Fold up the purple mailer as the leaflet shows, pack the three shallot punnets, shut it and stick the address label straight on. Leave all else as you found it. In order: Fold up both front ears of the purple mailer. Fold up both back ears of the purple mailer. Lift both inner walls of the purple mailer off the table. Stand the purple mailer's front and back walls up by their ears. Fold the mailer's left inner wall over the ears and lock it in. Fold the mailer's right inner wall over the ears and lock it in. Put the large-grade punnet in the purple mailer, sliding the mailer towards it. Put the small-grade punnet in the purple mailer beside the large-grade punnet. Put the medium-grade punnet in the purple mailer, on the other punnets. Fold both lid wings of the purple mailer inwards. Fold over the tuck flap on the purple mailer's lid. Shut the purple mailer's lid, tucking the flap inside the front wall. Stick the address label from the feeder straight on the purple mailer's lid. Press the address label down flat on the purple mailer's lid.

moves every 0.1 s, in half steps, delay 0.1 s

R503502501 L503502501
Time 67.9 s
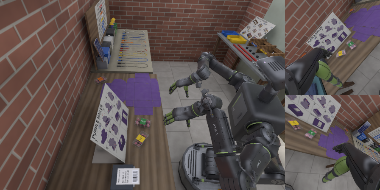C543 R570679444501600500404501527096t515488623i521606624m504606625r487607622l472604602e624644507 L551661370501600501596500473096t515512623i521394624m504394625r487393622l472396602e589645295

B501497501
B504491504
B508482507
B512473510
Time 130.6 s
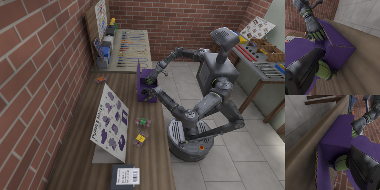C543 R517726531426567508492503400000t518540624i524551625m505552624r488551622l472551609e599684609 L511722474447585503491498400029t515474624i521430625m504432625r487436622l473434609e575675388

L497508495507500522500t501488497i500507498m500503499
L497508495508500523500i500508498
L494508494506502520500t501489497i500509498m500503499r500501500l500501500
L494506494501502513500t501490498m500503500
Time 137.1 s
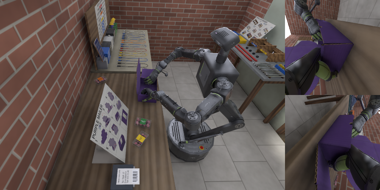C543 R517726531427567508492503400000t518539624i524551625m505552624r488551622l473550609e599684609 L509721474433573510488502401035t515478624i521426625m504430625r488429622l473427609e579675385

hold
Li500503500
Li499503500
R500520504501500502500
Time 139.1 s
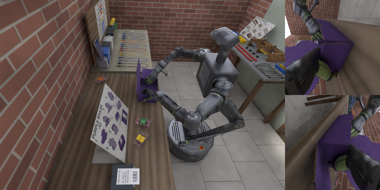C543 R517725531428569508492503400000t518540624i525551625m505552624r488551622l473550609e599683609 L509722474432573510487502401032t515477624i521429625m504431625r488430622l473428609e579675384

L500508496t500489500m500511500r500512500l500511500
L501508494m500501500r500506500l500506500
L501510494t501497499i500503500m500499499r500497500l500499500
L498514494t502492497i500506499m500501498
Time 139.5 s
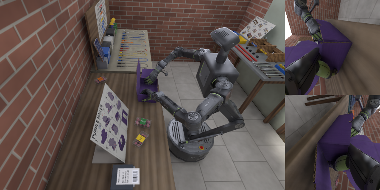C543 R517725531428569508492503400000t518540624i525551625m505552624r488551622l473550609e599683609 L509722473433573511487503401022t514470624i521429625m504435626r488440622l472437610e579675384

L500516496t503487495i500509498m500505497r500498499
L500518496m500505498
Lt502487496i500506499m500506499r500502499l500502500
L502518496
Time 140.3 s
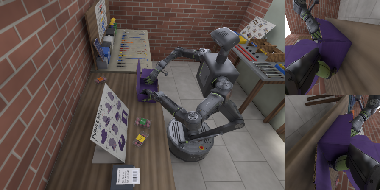C543 R517725531428569508492503400000t518540624i525551625m505552624r488551622l473550609e598683609 L508723473433574509489502401012t514467623i521438624m504440624r488439621l472438610e579675384

L502528496t504486496
L502530496t503486496i500503499
Lr500501500
L501530497
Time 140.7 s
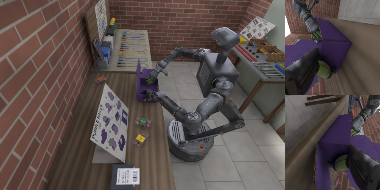C543 R518725531428569508492503400000t518540624i525551625m505552624r488551622l473550609e598683609 L508723473433574509489502401011t513466623i521439624m504441624r488439621l472439610e579676384

L501530497
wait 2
L501532497
L501534497
L502536496
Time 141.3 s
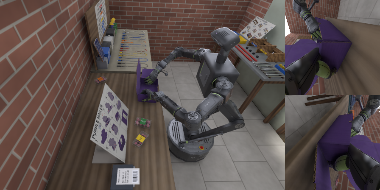C543 R518725531428569508492503400000t518540624i525551625m505552624r488551622l473550609e598683609 L508723473434574509489502401010t513466623i521440623m504442624r488440621l472439610e579676385

L501538497
L501538497
hold
hold
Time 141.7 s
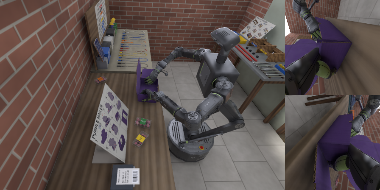C543 R518725531428569509491503400000t518540624i525551625m505552624r488551622l473550609e598683609 L508723473434574509490502401010t513466623i521440623m504442624r488440621l472439610e579676385

R499512503501500494500 L502530496t503490497i500500501m500501500
R499512503499500487500 L502522496t503492498i500498501
R499512503496500483500 L501514497t503494499m499500500
R500512504497502481500 L501508497503508505500t503495499i500498500
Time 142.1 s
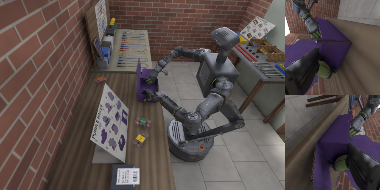C543 R518725531432573508492503400000t518540624i525551625m505551624r488550621l473550609e597681609 L509723472434575509489502401011t513466623i521439624m504441625r488440621l472439610e579675384

R500512504499502477500 L501504497t502497500i500498501m500499500r500499500
R499512506497500473500 L501502497t502498500i500498501m501500500
R499514506497500469500 Lt501498499i500499500
R497514507497500466500 Lt500497499i500502499m500503499l500502500
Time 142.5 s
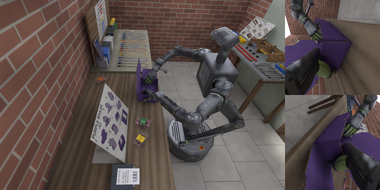C543 R518725531445583506492502400000t517540624i525552625m505552624r488551622l473550609e593678607 L508722472433574510487502401015t514467624i521436625m504439625r488439621l472439610e579675384

R497516507496500464500 L502504499t499498500i500501500r500499500
R497516507496500464500 Lt499495499i500502500m500504499
R497518507496500464500 Lt500493499i500503500
R497518507497500466500t503532483i495482491 L501504497t500495498i500502499
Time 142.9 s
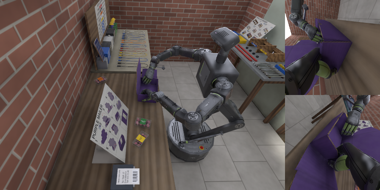C543 R517726532469595502494501400000t517541624i525552625m504552624r487551622l473551609e588677603 L508722472433573511487503401014t514467624i521437625m504440625r488438621l472441610e579675384

R499518506498500478500 Lt499496499i499500500r500499500
R500516504500502488500 Lt499498499i500499500
R500516507t505530484i500479490 Lt500499500m500502500
R500516507501502497500 Li500499500r500499501
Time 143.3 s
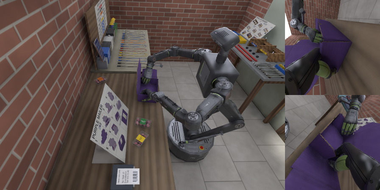C543 R518726531478598501494500400000t515542623i519554625m504553624r487551622l472551609e585677600 L508722472433574511487503401014t514467624i521437625m504440625r488437621l472441610e579675384

hold
Lt500496499i500501500m500503499
L501506497t501486495i500506498m500505497r500502499
Rl499499500 Lt502474490i500512496m500509496r500504499
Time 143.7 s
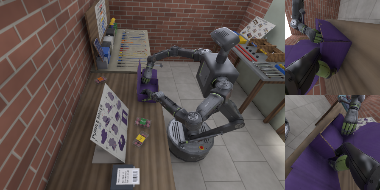C543 R518726531478597501494500400000t516541623i519553625m504553624r487551622l472551609e585678600 L508722472433573511486503401014t514467624i521437625m504440626r488436622l472441610e579675384

L501506497t503467485i499515495m501511495r500505498
Li499511496
L501506502501504502500t503470485m500508496l500502500
Lm500509496r500501500
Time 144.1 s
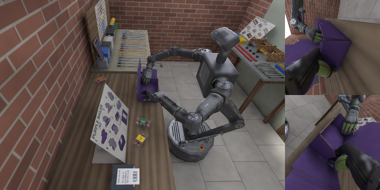C543 R518726531478597501494500400000t516541623i519553625m504553624r487551622l471550610e585678600 L508722472433574510487502401004t514462623i520443623m505444624r488441620l472441610e579675384

Li500509497
hold
Lt502471486r500501500
Rt505530485r501496498l499500500
R500514507t504523490i500483493m500494498r501497499
R502510506t501508497i500494498m500498499r500499500
R503506505t500499500i501501500m500501500r500501500l500501500
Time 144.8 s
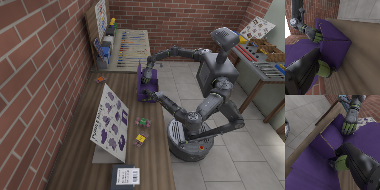C543 R518726531478598501494500400000t516541623i518554625m504553625r488552622l471551610e585677600 L508722472434574510487502401004t514462623i521443623m505444624r488442620l472443610e579675384

R505502504t500497500i501503500m500503500r500503500l501503500
R507494503t500495500i500505500m500505500r500503499l501505500
R512480504500502500500t500489500i501510499m500510500r500514500l500513500e505480511
R519470504500502500500t500488501r500511500l500513500e511478517
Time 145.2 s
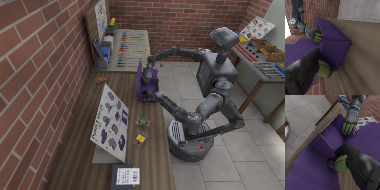C543 R519724532479598502493500400009t515535623i519560625m504559625r487557622l472557610e586675602 L508722472434574511486502401003t514462623i521443623m505443625r488442620l472442610e579675384

R532478501t500494501i502505500l500507499
R544492498l501504499
R553498497 Lt501472486m500510495r500502500
R552500495i500499500
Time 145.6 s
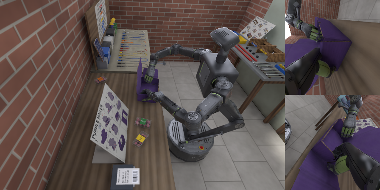C543 R528720532479598502493500400021t516529624i521565625m504565625r487565622l472566609e591674607 L508722472434574511486503401003t514462623i521443624m504443625r488442620l472442610e579675384

R531502497m500500501
hold
R502502499 Lr500503499
hold
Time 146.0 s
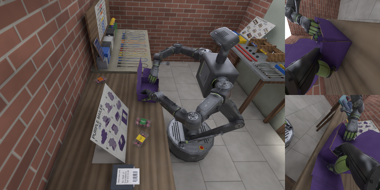C543 R532720532479598502493500400020t516529624i521564625m504565626r487565622l473567609e593674608 L508722472434574512486503401003t514462623i521443624m504443625r487443621l472442610e579675384

Rt499505500i500495500m500494500r500494500l500496500
hold
Rt500505500i500495500m500494500r500494500l500496500
Rt500505500i500495500m500494500r500494500l500496500 Lt500472486i500508497m501511495r501503499
Rt500505500i500495500m500494500r500494500l500496500
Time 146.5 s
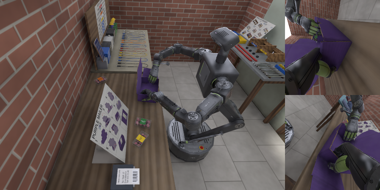C543 R532720532479598502493500400007t515535625i521558625m504557626r487558622l473562609e593674608 L508722472434574512486503401003t514462623i521443624m504443625r487443621l472442610e579675384

Rt500505500i500495500m500494499r500494500l500496500
Rt500505500i500494500m500495499r500495499l500496500
Rt500501500i500497500m500499500r500495499l500494500
Rt501514495i500493497m500497498r500496500l500492500
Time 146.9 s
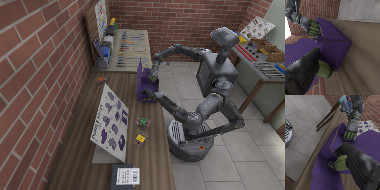C543 R532720532479598502493500400000t515538625i521554626m504553626r487551622l473557609e593674608 L508722472434574512486503401003t514462623i521443624m504443625r488443621l472442610e579675384

Rt503527487i499488493m501493496
Rt505535481i498483491m501491495
Rt504532483m501490495r501494497
Ri496481491m500489494l500499500
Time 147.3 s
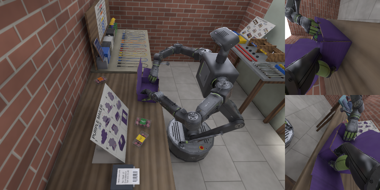C543 R532720532479598502493500400000t517541624i526553625m505553625r487548622l473550609e593674608 L508722472434574512486503401003t514462623i521443624m504443625r488443621l472442610e579675384

hold
Lt499472486m500511494l501501499
hold
R500504500 L502506499
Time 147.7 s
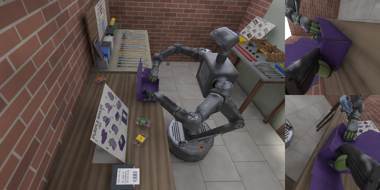C543 R532721532479598502493500400000t516542624i521554625m503553625r488544619l473549609e593674608 L508722472434574512486503401003t513462623i521443624m504444625r488443621l473443609e579675384

R500506500
R499508498
R499510498
R500508500
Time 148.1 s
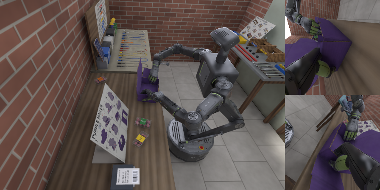C543 R532722532479598502493500400000t516542624i521554625m503553625r488544619l473549609e593674608 L508722472434574511486502401003t513462623i521443624m504444624r488443621l473443609e579675384

R500506500
hold
Li499507498r500504498l499501500
hold
Rt502530484m502488494
R497510499
R496512500
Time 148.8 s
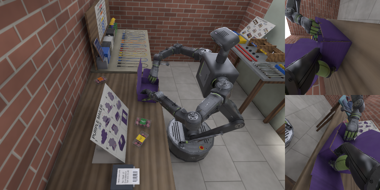C543 R532722532479598501493500400000t516542624i521554625m506553625r488544619l473549609e593674608 L508722472434574511486502401003t513462623i521443624m504444624r487443620l472443609e579675384

R497514502
hold
hold
R497514502
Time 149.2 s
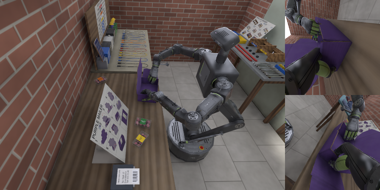C543 R531722532479598501493500400000t516542624i521554625m507553626r488544619l473549609e593675608 L508722472434574511486502401003t513462623i521443624m504444624r487443620l472443609e579675384

R496516500
hold
Rr501498499
hold
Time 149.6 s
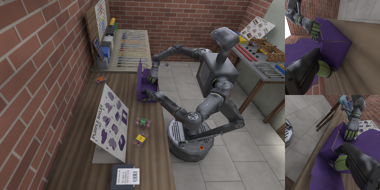C543 R531723532479598501493500400000t516542624i521554625m507553626r488544620l473549609e593675607 L508722472434574511486502401003t513462623i521443624m504444624r487443620l472443609e579675384

hold
L502510499
L502514499
L502516499
L502520499t499472486m501512494r501504498l501501500
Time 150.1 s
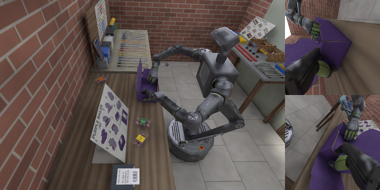C543 R531723532479598501493500400000t516542624i521554625m507553626r488544620l473549609e592675607 L508722472434574511486502401003t512462623i521443624m503444624r487443620l472443609e579675384

L502524499
Rt502529485m498487493r500497498 L502528499
L502532499t507471485i499511495m501508496r500501500
L501534497
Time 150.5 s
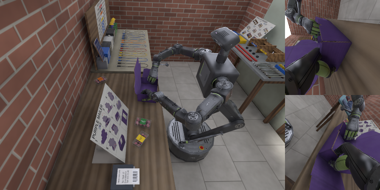C543 R531723532479598501493500400000t516542624i521554625m503553626r488544619l473549609e592675607 L508722472434574511487503401003t512462623i520444624m503444624r488443620l472443609e579675384

hold
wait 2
L502534499t505476489i501507497m501506497
Lt505480492i501505498m501505498r500501500
L502536499t504483494i500503499m501504499
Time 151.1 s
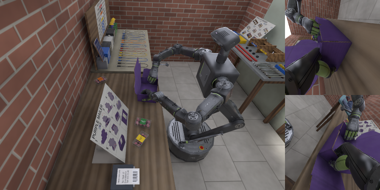C543 R531723532479598501493500400000t515542624i521554625m502553626r488544619l473549609e592675607 L508722472434574511487503401004t513463623i521444623m504444624r488443620l472443609e579676384

Lt504485495i500502499r500500501
Rt501529485 L501538497t504486496i500501500m500503499
L501540497t504487496
Lt504488496i500501500r500501499
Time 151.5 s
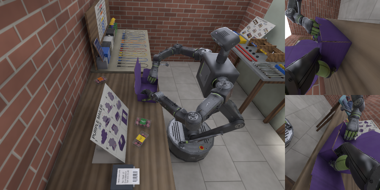C543 R531723532479598501493500400000t515542624i521554625m502553626r488544619l473549609e592675607 L508723472434574511487503401005t513463623i521443624m504444625r488443622l472443609e579676384

Li500501500
Lt504489497
Lm500502499
Li500500499
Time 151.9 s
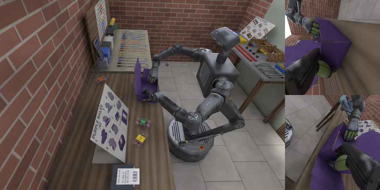C543 R531723532479598501493500400000t515542624i521554625m502553626r488544619l473549609e592675607 L508723472434574511487503401006t513464623i521443624m504444625r488443621l472443609e579676384

hold
hold
hold
R498506501t501528486m503486493
R501502502
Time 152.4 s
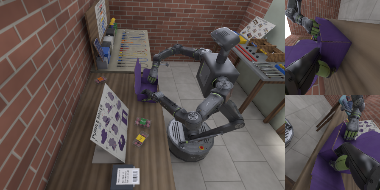C543 R531723532479598501493500400000t515542624i521554625m502553626r488544619l473549609e593675607 L508723472434574511487503401006t513464623i521443623m504444624r488443621l472443609e579676384

hold
R500506500
hold
hold
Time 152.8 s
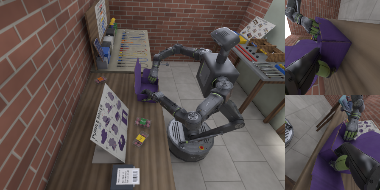C543 R532722532479598501493500400000t515541624i521553625m501552626r488543619l473549609e593675608 L508723472434574511487503401006t513464624i521443623m504444624r488443621l472443609e579676384

Lt503490497r500499500
Lt503492498i500499501
Lt503493498m500501500
Rt500529485m504486492 L501538497i500498501
Lt503494498r500499501l500499500
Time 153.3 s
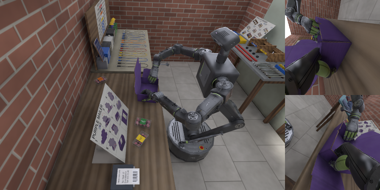C543 R532722532479598501493500400000t515541624i521553625m502552626r488543619l473549609e593675608 L508723473434575511487503401007t513465624i521441624m504444625r488442621l472443609e579676384

hold
hold
Lt503494499r500501500
hold
